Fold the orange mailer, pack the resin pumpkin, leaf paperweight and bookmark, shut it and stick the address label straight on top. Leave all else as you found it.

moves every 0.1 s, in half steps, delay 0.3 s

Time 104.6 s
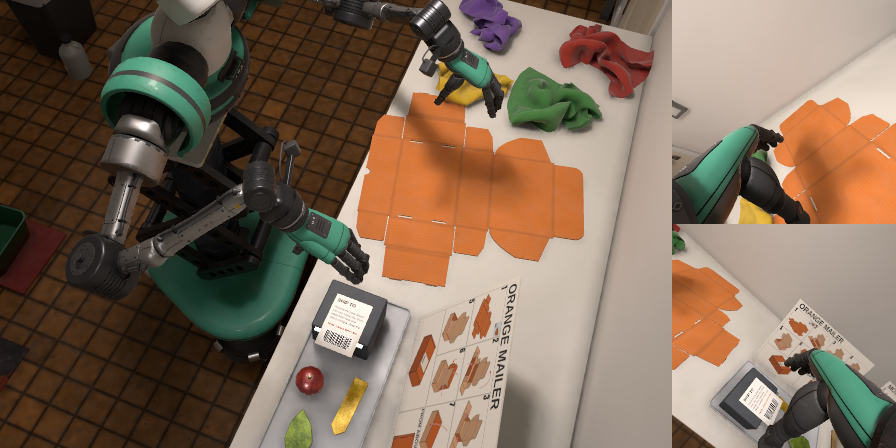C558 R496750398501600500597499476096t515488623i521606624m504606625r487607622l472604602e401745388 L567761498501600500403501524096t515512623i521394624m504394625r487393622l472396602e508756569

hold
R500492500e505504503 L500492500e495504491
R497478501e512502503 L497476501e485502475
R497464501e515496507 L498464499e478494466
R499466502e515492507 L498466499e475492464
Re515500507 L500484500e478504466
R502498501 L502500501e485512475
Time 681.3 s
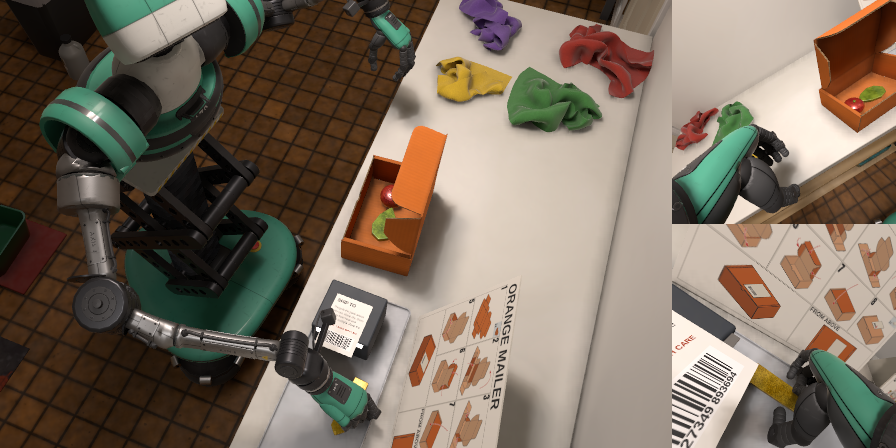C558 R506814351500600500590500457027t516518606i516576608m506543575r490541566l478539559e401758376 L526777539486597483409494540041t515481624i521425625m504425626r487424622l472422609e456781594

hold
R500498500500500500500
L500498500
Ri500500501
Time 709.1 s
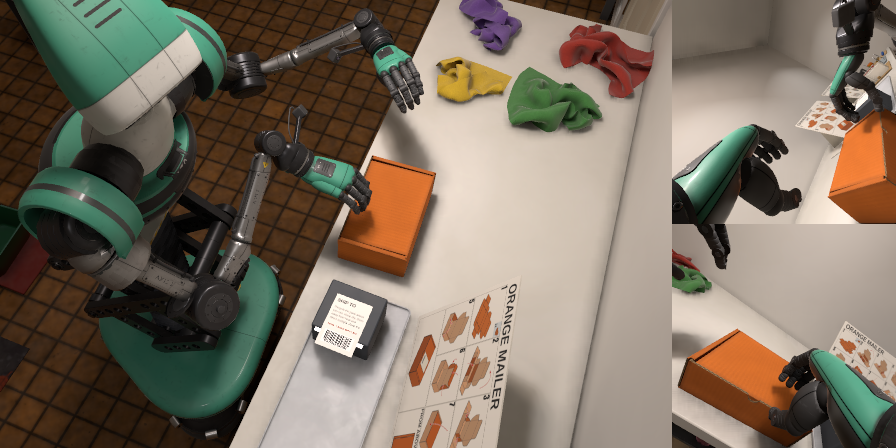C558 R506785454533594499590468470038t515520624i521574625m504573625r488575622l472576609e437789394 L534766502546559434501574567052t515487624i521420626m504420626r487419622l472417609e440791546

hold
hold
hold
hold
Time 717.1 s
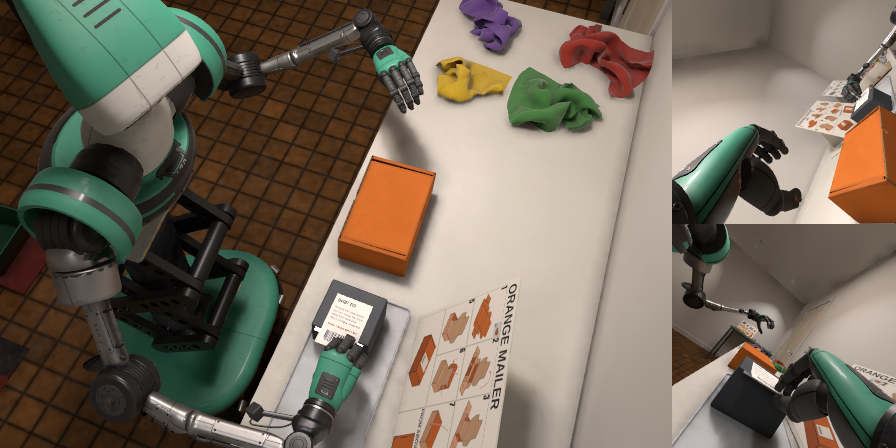C558 R502793372529567569526425561000t515541623i521555625m504556626r488550622l472551609e407782348 L534766502546559434501574567052t515487624i521420626m504420626r487419622l472417609e440791546

hold
Ri499477489m500485493
Rt505528485r500499499
hold
R501508498497500501500
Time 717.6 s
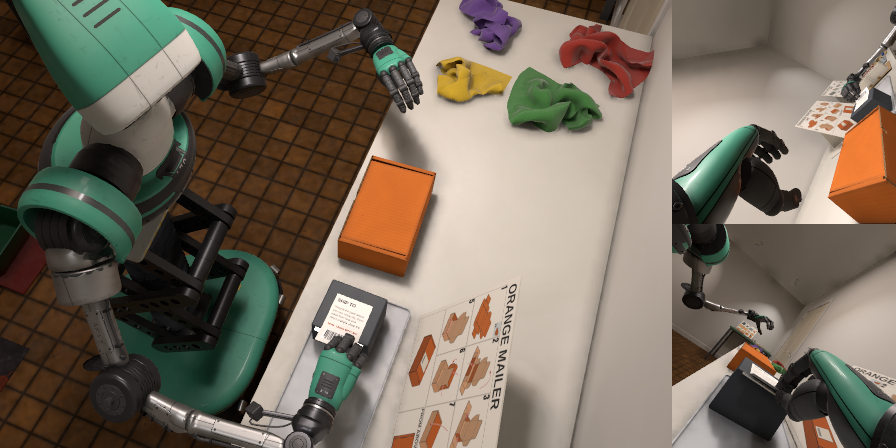C558 R502792372529566569525425561000t515544622i520555625m505556626r488550622l472551609e408782348 L534766502546559434501574567052t515487624i521420626m504420626r487419622l472417609e440791546

hold
hold
hold
hold
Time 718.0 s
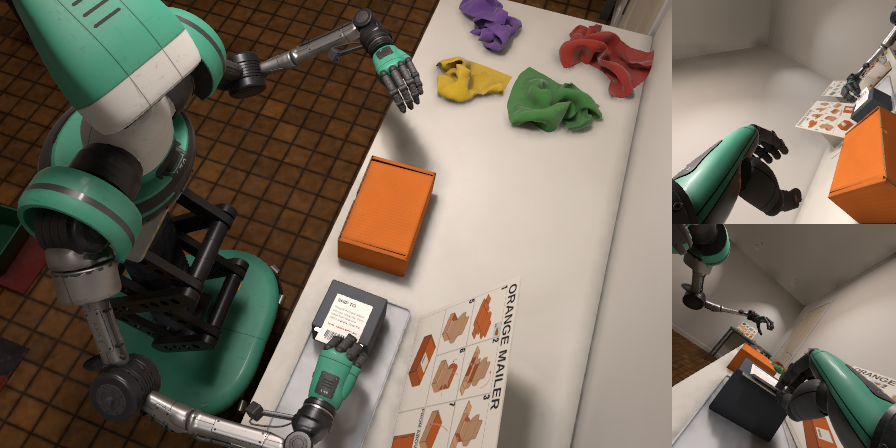C558 R502792372529566569525425561000t515544622i521555625m501556626r487550622l472551609e408782348 L534766502546559434501574567052t515487624i521420626m504420626r487419622l472417609e440791546

hold
R500500500
R501490503
R503482504499500502500
R503476504
R503470508
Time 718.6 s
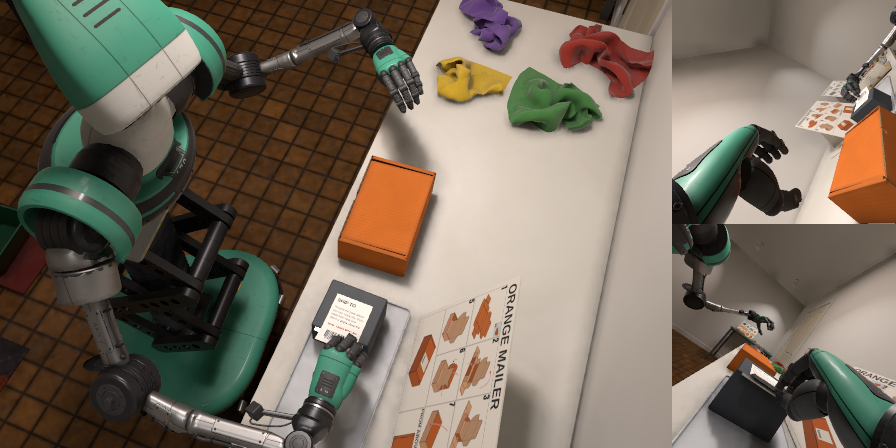C558 R502792373529566569525425562000t515544623i521554625m501555625r487550621l472551609e408782348 L534766502546559434501574567052t515487624i521420626m504420626r487419622l472417609e440791546

R506464511t504526485i498477488m503490494
R506462516t502518491i498480490m503492495r500501500
R507460519t501513494i498482491m502494496
R506454516
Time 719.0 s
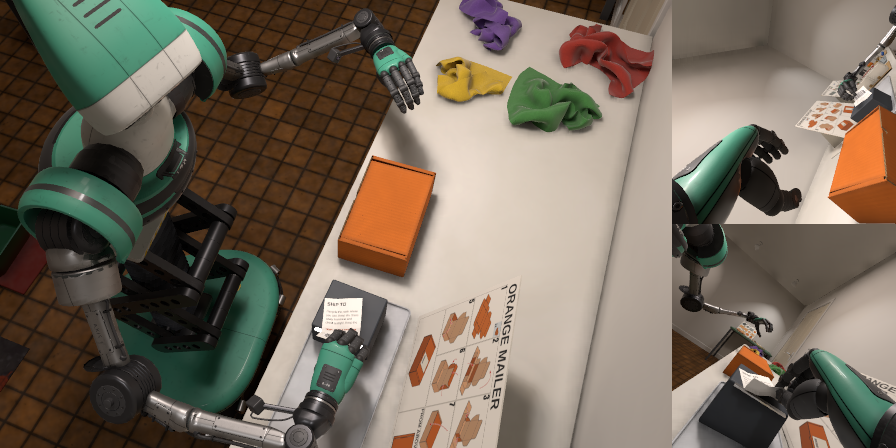C558 R503787374528567569525426562000t516547622i521554625m502551624r488549621l472551609e408782348 L534766502546559434501574567052t515487624i521420626m504420626r487419622l472417609e440791546

R505448513t501513494i496484492e505486489
R504442511
R504442511
R503460508
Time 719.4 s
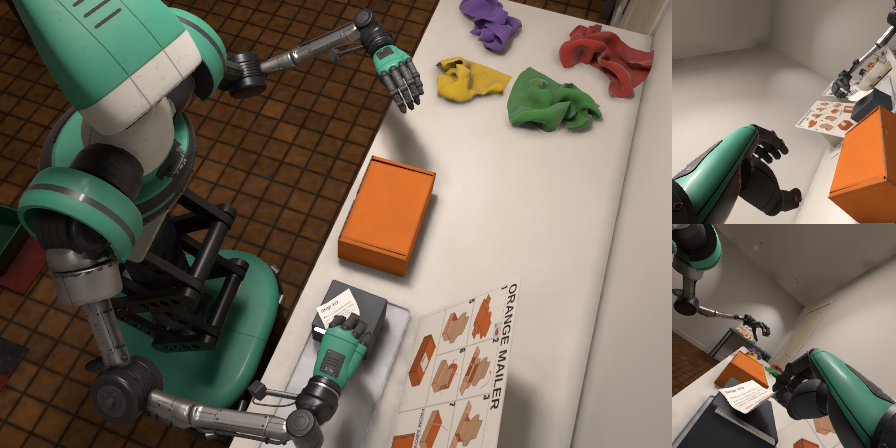C558 R504778377528567569525426562000t515547622i525551624m504552624r488550621l472551609e409780347 L534766502546559434501574567052t515487624i521420626m504420626r487419622l472417609e440791546

R500482504t504513494i497486493m501493496
hold
hold
Rt507514494
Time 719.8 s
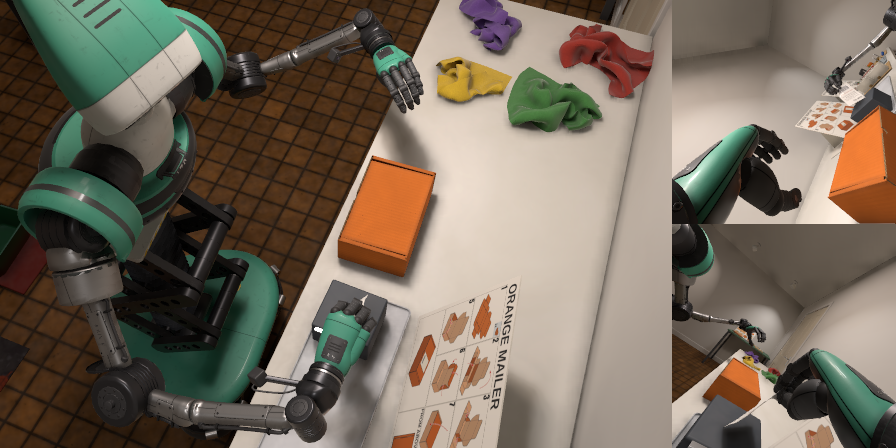C558 R505768379528567569525426562000t514547622i522552624m504552624r488550621l472551609e411777345 L534766502546559434501574567052t515487624i521420626m504420626r487419622l472417609e440791546

R500500500
hold
hold
hold
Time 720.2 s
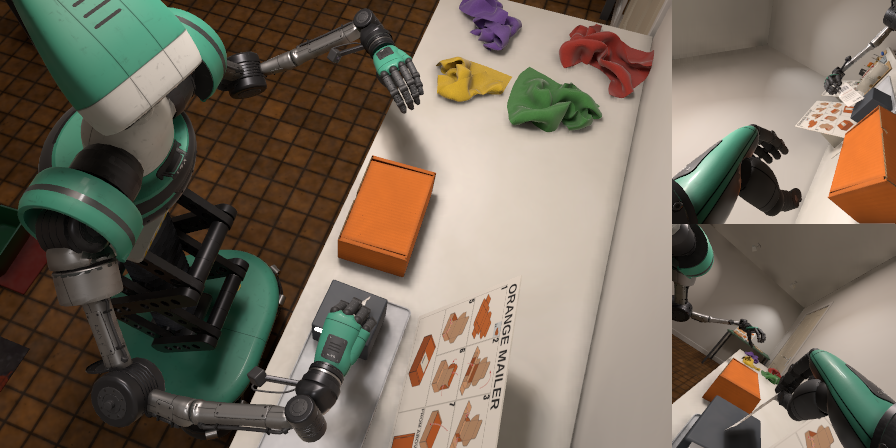C558 R505768379528567569525426562000t512546622i519552624m504552624r488550621l472551609e410777345 L534766502546559434501574567052t515487624i521420626m504420626r487419622l472417609e440791546

R500472500 L505508471508494511500t500498500i500502500m500502500r500502500l500503500
R500448500500502500500t509514494 L508516440517488521500t500495500i500505500m500506500r500505500l500506500
R504444506496508503500 L509520425522486528500
R509462513494514508500 L509520425522484528500m500501500
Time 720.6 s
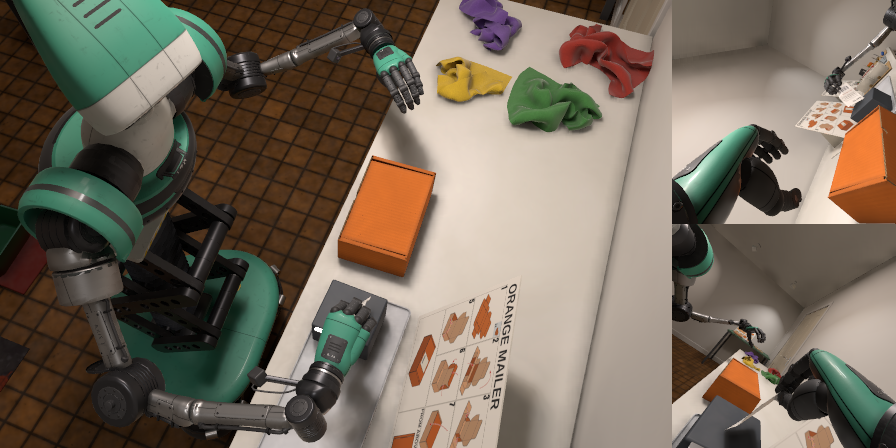C558 R505768379528567569525426562000t512546622i519552624m504552624r488550621l472551609e411778345 L534766502546559434501574567051t515487624i521420626m504420626r487419622l472417609e440791546

R514480522491522514500 L510520425520484527500t501488498i500507499m500503499
R518492528491530515500 L511520424520484527500t500499500i500502500m500501500
R521496532491534515500t510516493i500485493m501492495e474482479 L511520424520484527500i500499500
R521496532493536515500t510519491i500483492m501491495e479478479 L511518430521484525500
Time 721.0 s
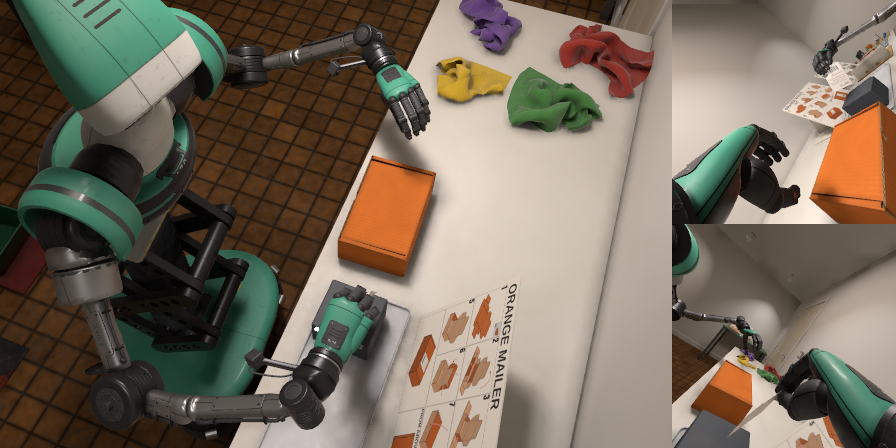C558 R506759381530570565532428562000t513546622i519552624m504552624r488550621l472551609e411775343 L536771488539577449480561576042t515482624i521425626m504424626r487424622l472423609e443787550

R521496532497536512500t511523488i501481490m501490494e480480482 L505512456513490515500
R520496533500538509500t511525487i501480490 L501504483
R518496533504538506500i499481489m499489493 L499500497500498500500
R516498532507538503500
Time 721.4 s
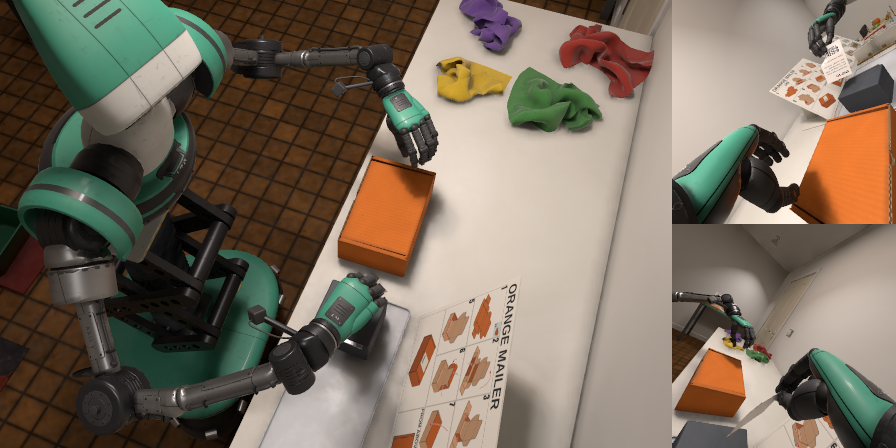C558 R511758387536577553554437556000t513546622i520552624m505552624r488550621l472551609e407771339 L538776474528589464462544581040t515481624i521426626m504426626r487424622l472423609e452781551

R514502526511538501500
R513504524512536497500t511523487i499480489m503492495
R510504520513534495500
R507506519514534493500
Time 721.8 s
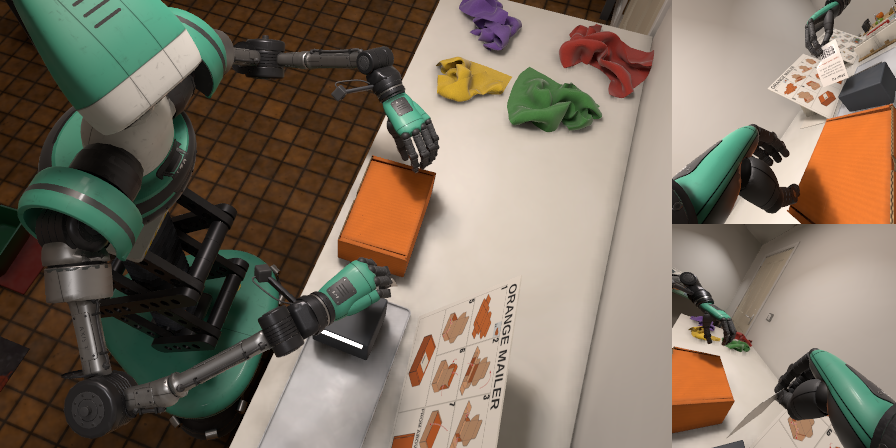C558 R515758393545577545569438537000t513546622i521551624m502551623r488550621l472551609e404768337 L538776473528589465460544581040t515481624i521425626m504426626r487424622l472423609e454781550

R504508515518534491500
R504512511518534491500
R504514506518534489500
R501514503517530488500
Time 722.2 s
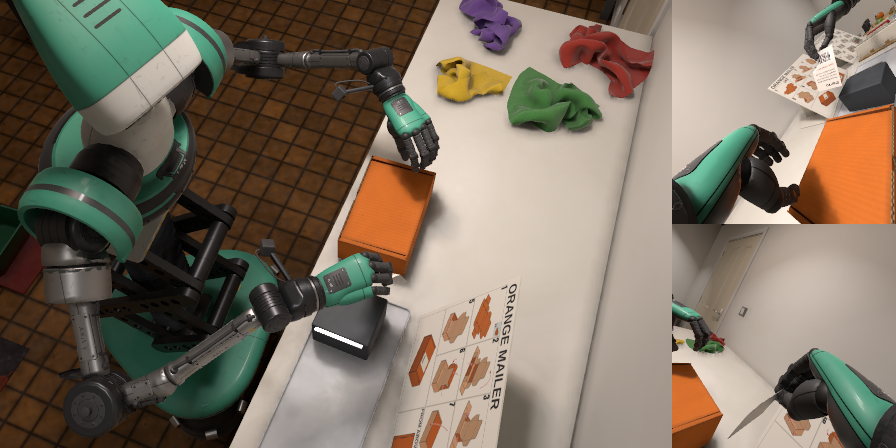C558 R517759397558571540573433514000t513547621i521552624m503551623r488550621l472551609e402771338 L538776473528589465461544581040t515481624i521425626m504426626r487424622l472423609e454781550

R500512500510520493500
Rt512523488m502490495
R501500498500502500500
hold
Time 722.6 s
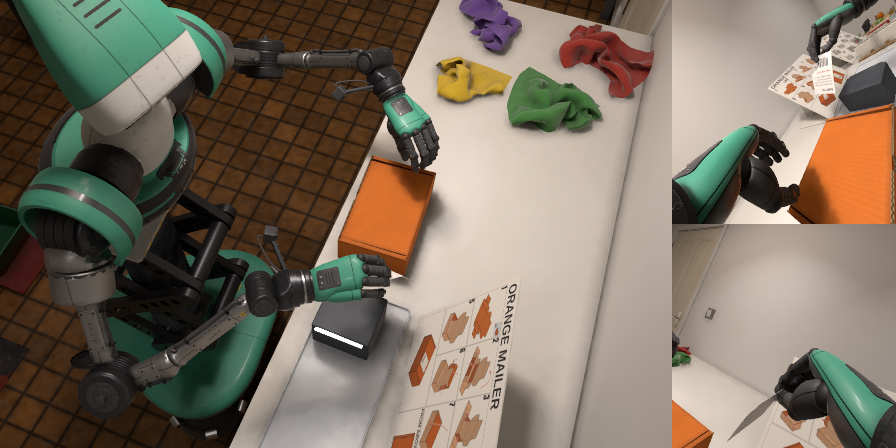C558 R518761398571561535568427490000t513547621i521552624m503551623r488550621l472551609e399788352 L538776473528589465461544581040t515481624i521425626m504426626r487424622l472423609e454781550

hold
hold
hold
L498500499
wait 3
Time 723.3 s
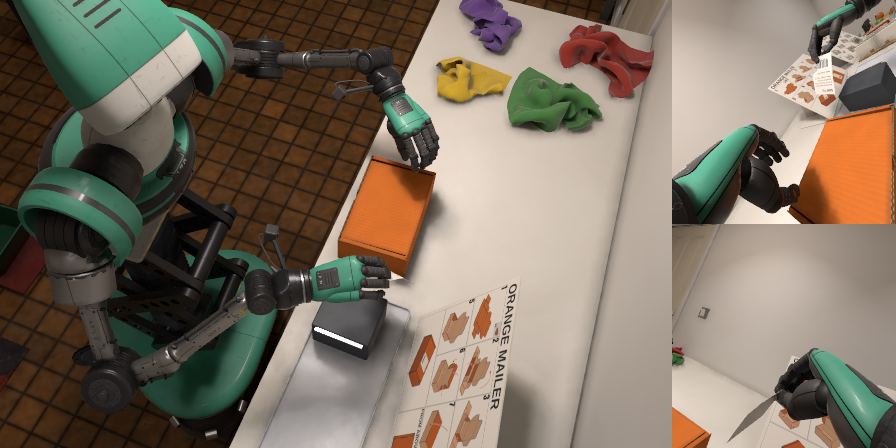C558 R518761398572561534568427488000t513546622i521552624m503551624r488550621l472551609e399790355 L538776473528589465461544581040t515481624i521425626m504426626r487424622l472423609e454781550

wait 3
Rt513523487i499479488m502490494
hold
Rt512521489i499480489 B500501499
Rt510514494i499484492m498491495 B499505497
R499500502 B498511492
Rm499492495 B497518487
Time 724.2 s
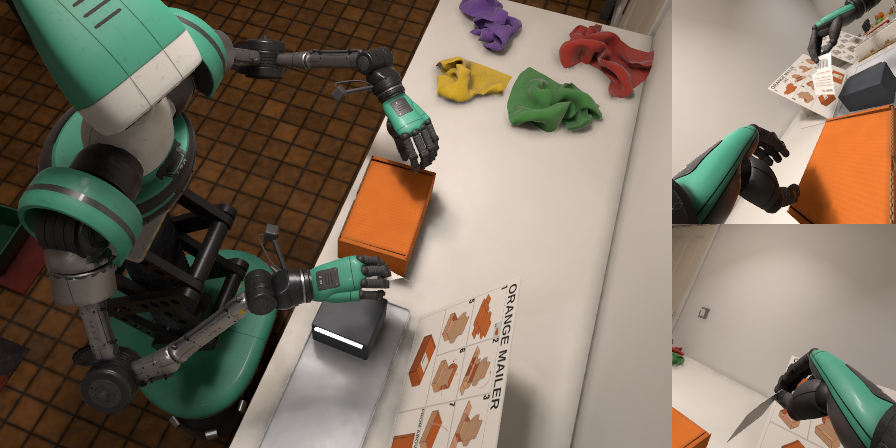C558 R518761398572561534568427488000t514546622i521552624m506551624r488550621l472551609e399790355 L538776473528589465461544581040t515481624i521425626m504426626r487424622l472423609e454781550

Rt512516493m501495497 B496524483
B495530479
B494535475
B493540471
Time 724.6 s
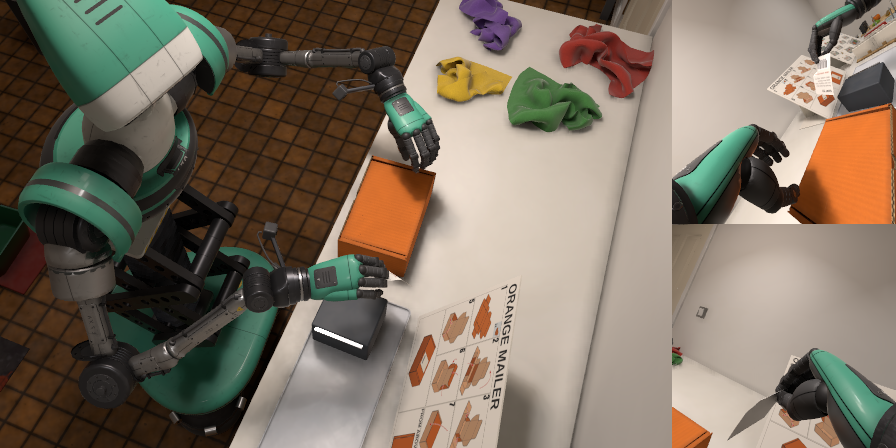C558 R517762399572561532567427487000t513545622i519552624m503550623r488550621l472551609e397790359 L538776473527590465462544582040t515481624i521425626m504426626r487424622l472423609e456781553

B493545468
B492550464
B492554462
B491556460
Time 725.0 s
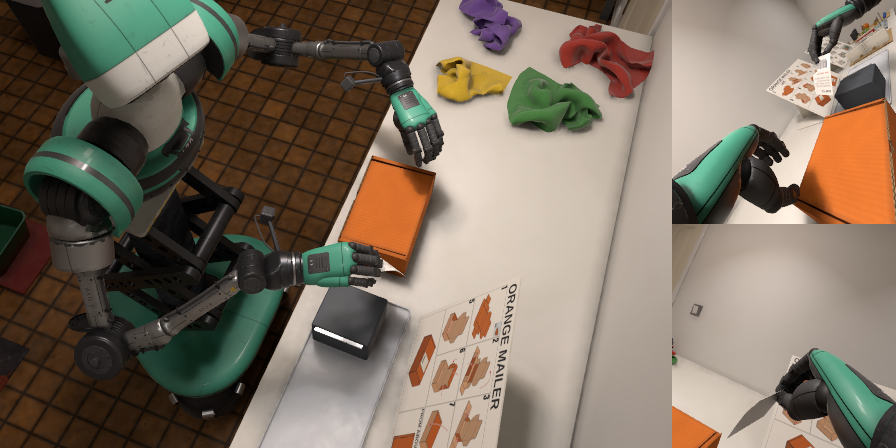C558 R515762405574561527566427482000t513545622i519552624m504551624r488550621l472551609e392790373 L541776477525590463468544584040t515481624i521425626m504426626r487424622l472423609e464781562

B491558458
B491560457
B491561457
B491561457
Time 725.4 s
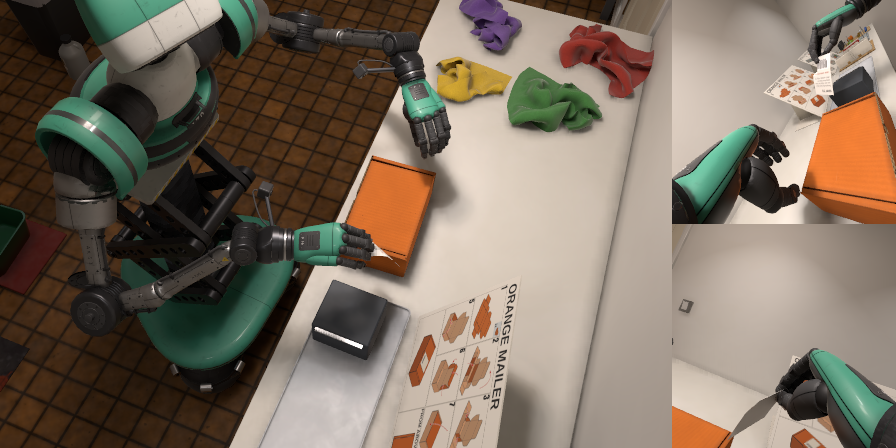C558 R511761413577561519564427476000t513545622i519552624m504551624r488550621l472551609e386790394 L545776483521589460477544587040t515481624i521425626m504426626r487424622l472423609e478781575

B491561457
B491560457
B491557459
B492554461
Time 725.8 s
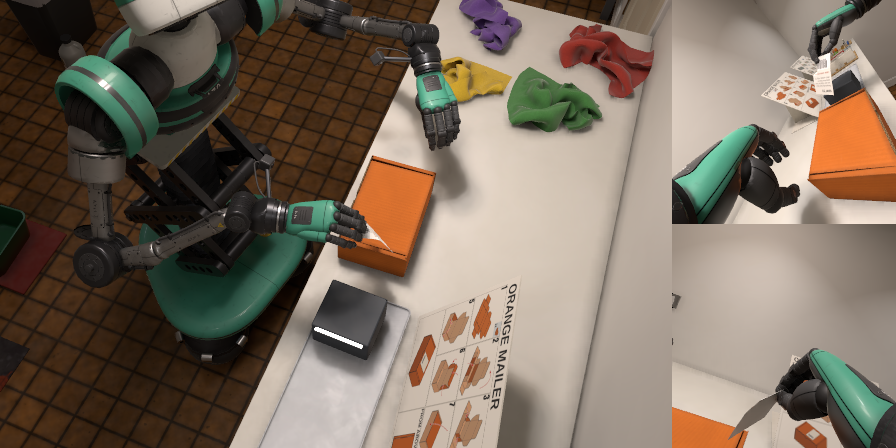C558 R509761424579561509560427468000t513545622i519552624m504551624r488550621l472551609e381791420 L551776489515589458488544589040t515481624i521425626m504426626r487424622l472423609e495781588

B492551464
B493547466
B493543469
B494538473
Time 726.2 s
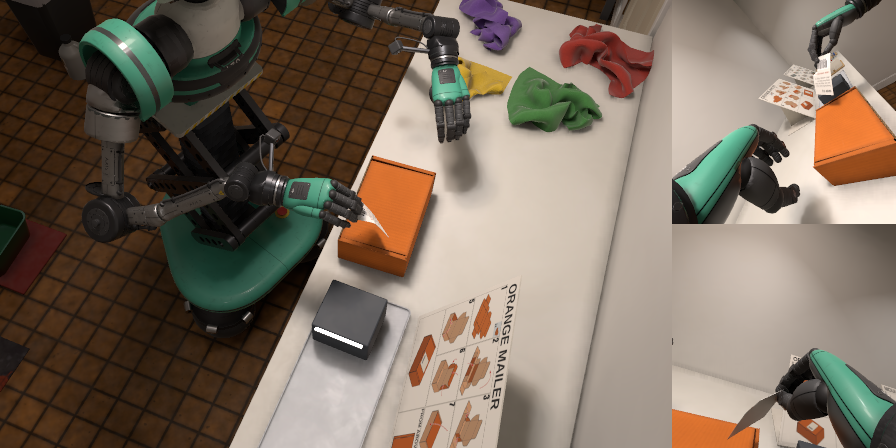C558 R507761434579561500556427461000t513545622i519552624m504551624r488550621l472551609e381791445 L557776494510589456498544590040t515481624i521425626m504426626r487424622l472423609e513781599

B494532477
B496526481
B497520486
B498514491
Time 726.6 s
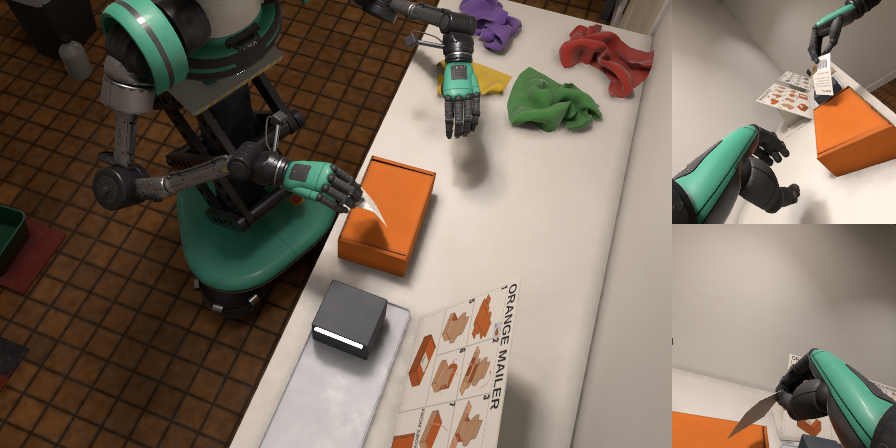C558 R507761442579561493553427456000t513545622i519552624m504551624r488550621l472551609e382791464 L562776496506589456506544590040t515481624i521425626m504426626r487424622l472423609e528781606

B498507495
hold
hold
hold
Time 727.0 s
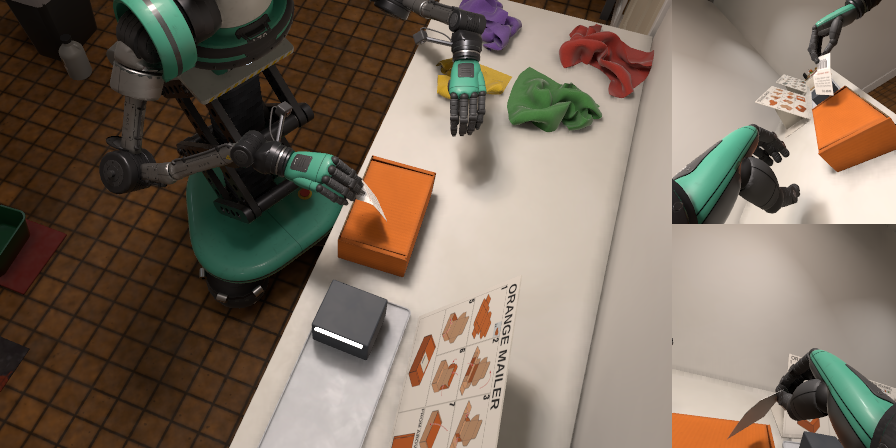C558 R508761445578561490551427454000t513545622i519552624m504551624r488550621l472551609e383791473 L564776498504589455510544589040t515481624i521425626m504426626r487424622l472423609e535781608

hold
hold
hold
Ri501483491m501496497
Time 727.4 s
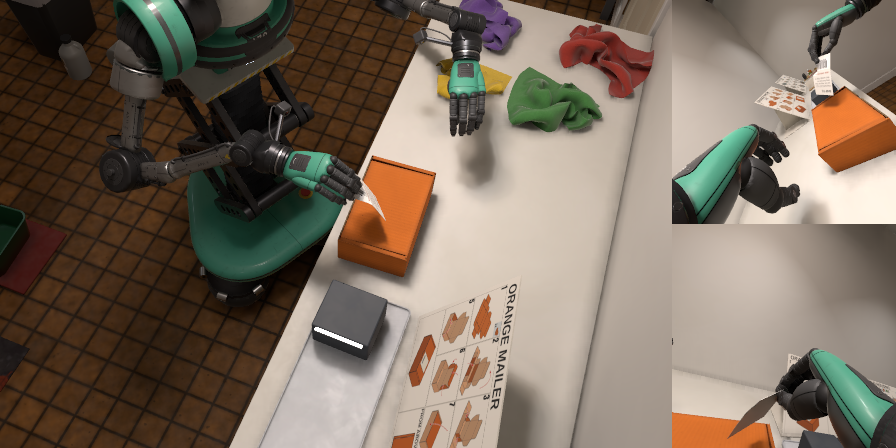C558 R507761445579561489550427454000t513545622i519552624m504551624r488550621l472551609e383791474 L564776498504589456511544589040t515481624i521425626m504426626r487424622l472423609e535781608

hold
hold
R502496501502502501500 L500500500
R512474499512508503500i499483491m500494497 L495502491504498502500
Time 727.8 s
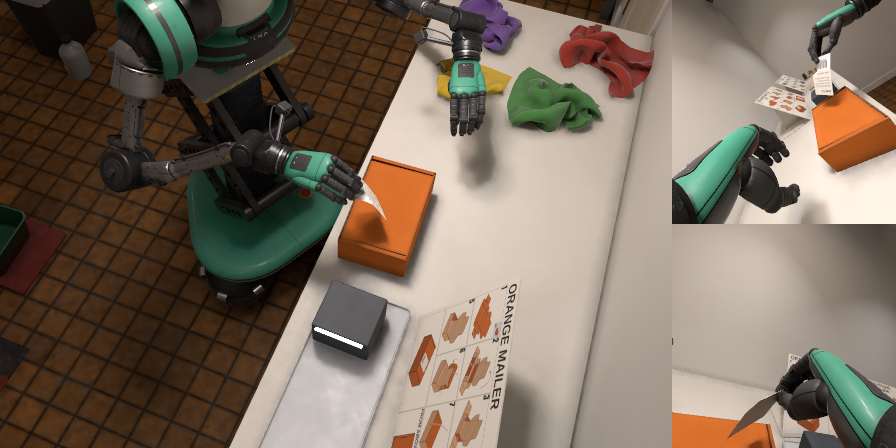C558 R507761445578561489550427454000t513545622i519552624m504551624r488550621l472551609e383791474 L564776498504589456511544589040t515481624i521425626m504426626r487424622l472423609e535781608

R519454498522518506500 L492504483509496504500
R513458500524526505500t512517492i499482491 L491506476512494503500
R501478503522532499500i499482490 L491508476512494503500
R495498506516534494500t513521489i499480489 L489506477510494502500
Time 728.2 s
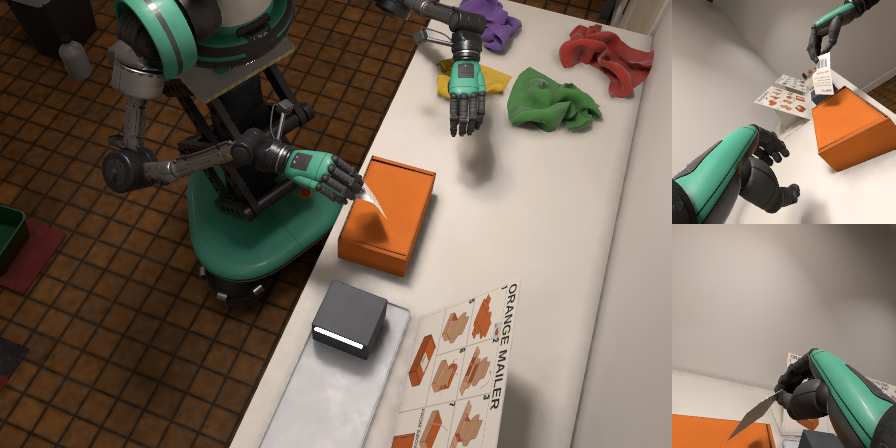C558 R508760445578562490550429450000t514546622i521552624m504552624r488550621l472551609e386791474 L564776497504590456510543590040t515481624i521425626m504426626r487424622l472423609e535781608

R498510510511536490500t513524487i498478487m501493496 L490504480510496502500
R507520514506538487500t512525486 L490506478511496505500
R517526517504538486500i497478487e535526563 L489506477511494505500
R531530519502538486500e530514540 L489508477512494503500
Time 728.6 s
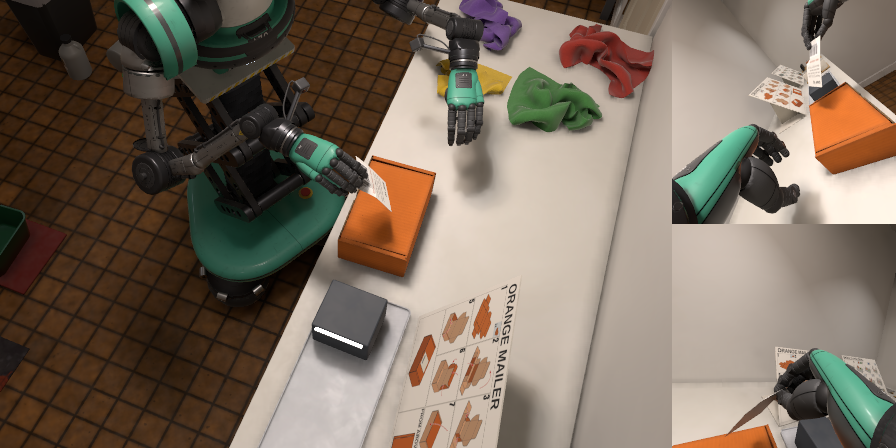C558 R509755445575564484538438431000t515546622i522551624m503551624r488550621l472551609e400796479 L562778493503593464505536593040t515481624i521425626m504426626r487424622l472423609e538779603

R541532521499536484500e535504521 L490506478512496503500
R549534523497534483500e540498508 L491506476509496504500
R548538520498528486500e537492495 L490506478509494504500
R531542514497518492500e515490483 L489506477512494503500
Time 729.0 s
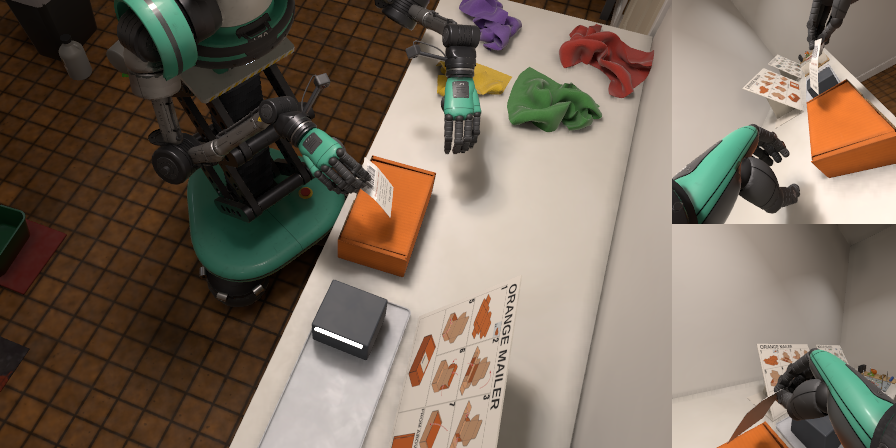C558 R512759447574558467512439421000t514546622i522551624m503551624r488550621l472551609e407801491 L560780488502596472501528596040t515481624i521425626m504426626r487424622l472423609e540779597

R510546507499506497500e489492475 L489506477512496503500
R500534500e482496481 L489506475510496502500
Re493498492 L489506477509494504500
hold
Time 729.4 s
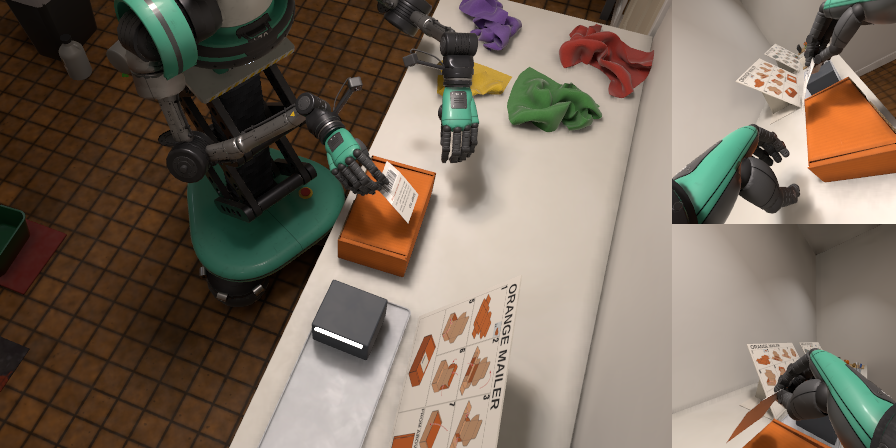C558 R521767451572550451491438422000t514546622i522551624m503551624r488550621l472551609e414800491 L558781484499598479497521598040t515481624i521425626m504426626r487424622l472423609e541778590

hold
R499500502 L500498500501500498500
Ri498477486
hold
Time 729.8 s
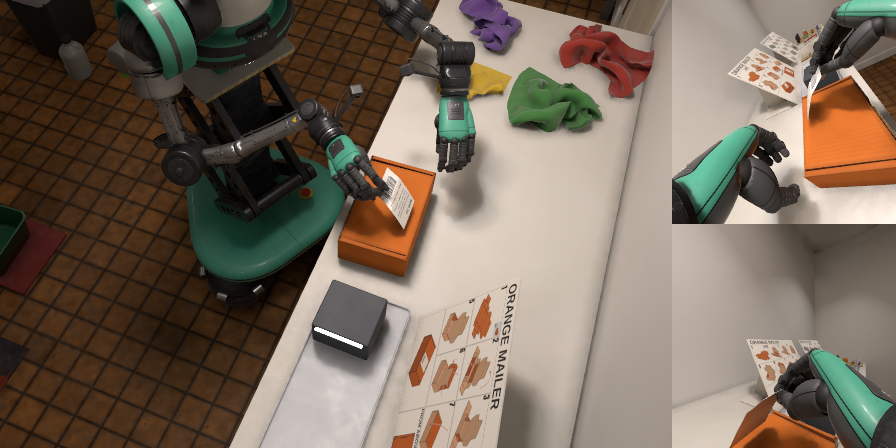C558 R521771451572550451491438422000t514546622i522551624m503551624r488550621l472551609e412800488 L556783480497599485493514599040t515481624i521425626m504426626r487424622l472423609e541777584

L500500500
Rt513518491i498480489m502494497
Rt512515493i499483491m501496498 L502500501
L502500501499500502500
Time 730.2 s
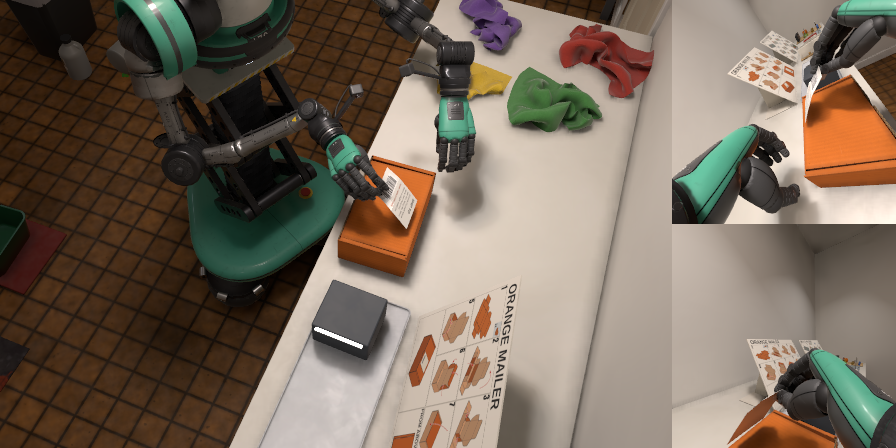C558 R521771451572550452491438422000t514546622i521551624m503551624r488550621l472551609e411800488 L556782480498599486493514599040t515481624i521425626m504426626r487424622l472423609e541777584

Rt511515493m501494497
hold
hold
hold
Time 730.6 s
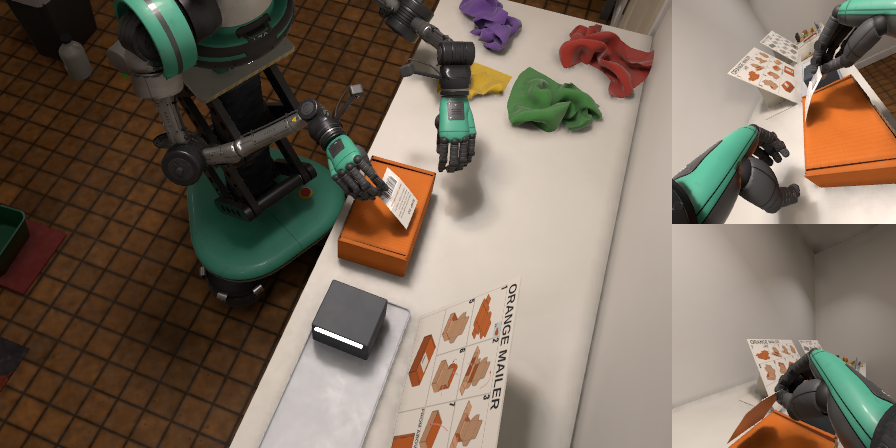C558 R521771451572550452491438422000t514546622i520552624m503552624r488550621l472551609e411800488 L556783480498599486493514599040t515481624i521425626m504426626r487424622l472423609e541777584

hold
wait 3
R501506498497498501500
R503514499495496502500
R503520499495494502500
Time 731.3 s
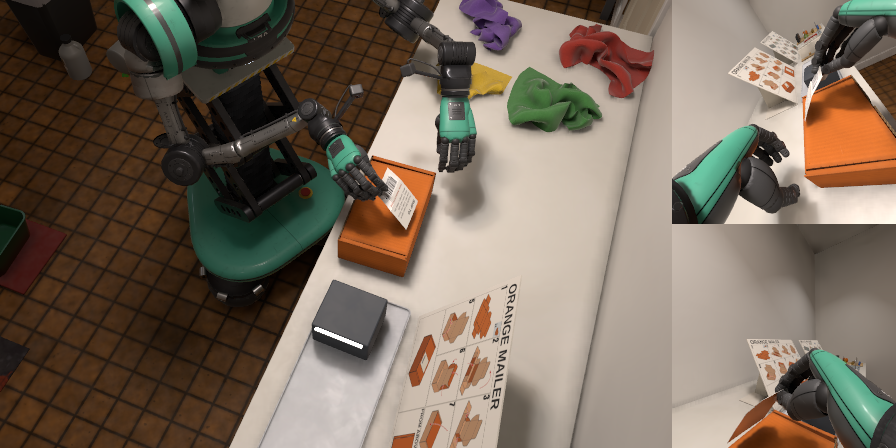C558 R521771451572550452491438422000t514545622i520552624m504551624r488550621l472551609e411800488 L556783480497599485493514599040t515481624i521425626m504426626r487424622l472423609e541777584

R503520499495492502500
R497520501496494500500
R492520503 L495500496501502498500
R487520505 L479500468504510497500
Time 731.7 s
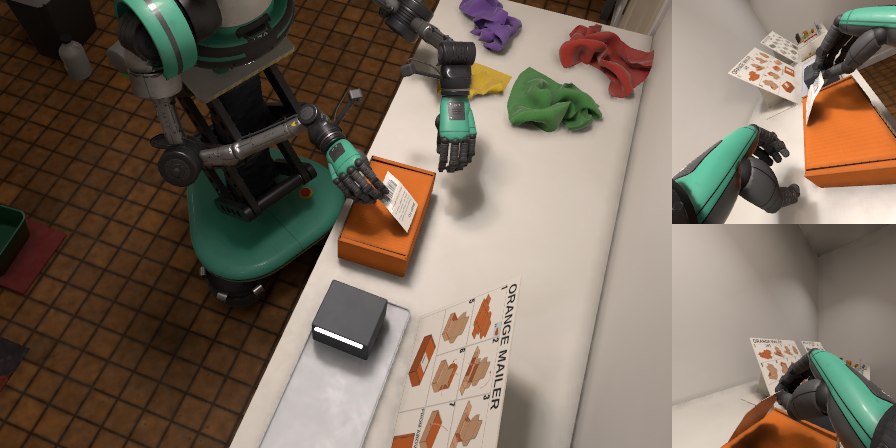C558 R522774451573550452494436424000t514545622i520552624m504551624r488550621l472551609e410800488 L556783480497599485493514599040t515481624i521425626m504426626r487424622l472423609e541777584

R484518506 L462500436509516495500
R482520505 L448498416511520494500
R483520503 L447498414511522494500
R485520504e481500498 L448498416510522493500
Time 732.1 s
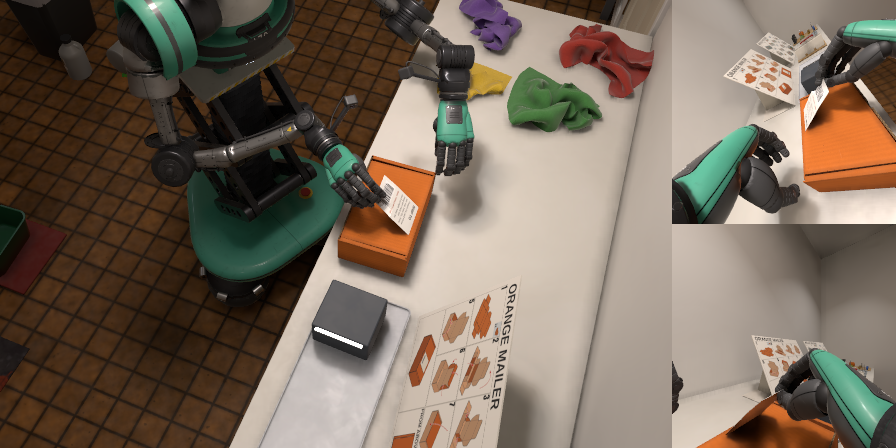C558 R520778451574549453495434425000t514545622i520552624m504551624r488550621l472551609e406800488 L553783476498599487498513599040t515481624i521425626m504426626r487424622l472423609e541776581

R489520506 L449498419508522493500
R489520504 L452504427508520493500
R492520503 L458512439507516494500
R495512502 L471530462504510497500
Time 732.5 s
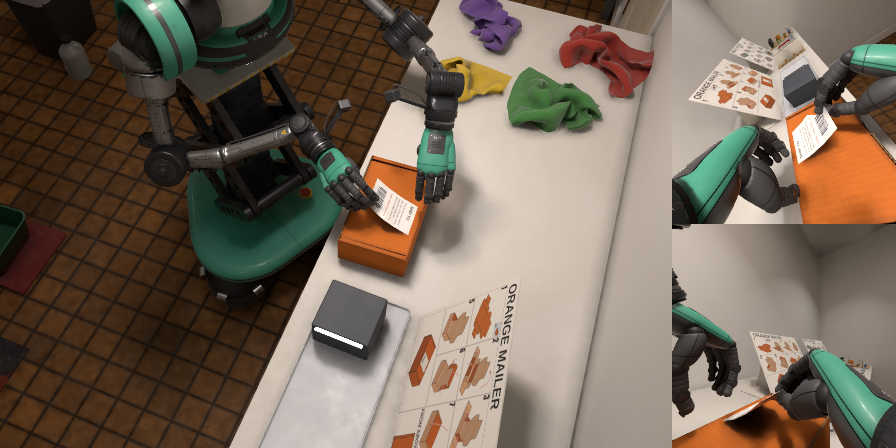C558 R517782452574549453495434425000t514545622i520552624m504551624r488550621l472551609e401801489 L543783459501600496513504599040t515481624i521425626m504426626r487424622l472423609e539771562

L484544486
L495538502
R502498501 L500524504
R505498498 L502514501
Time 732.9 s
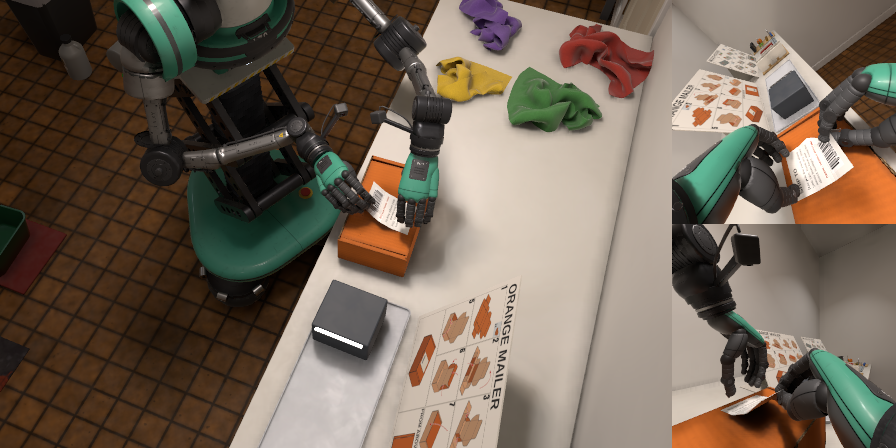C558 R515786453574549453495435425000t514545622i520552624m504551624r488550621l472551609e399801489 L536787448504600501523499597040t515481624i521425626m504426626r487424622l472423609e533766549

R506500496 L500512500
R505500498 L500512500
Rt513518492i500481490 L499516502m500499500
Rt514521489i500479489m500493496 L499518502
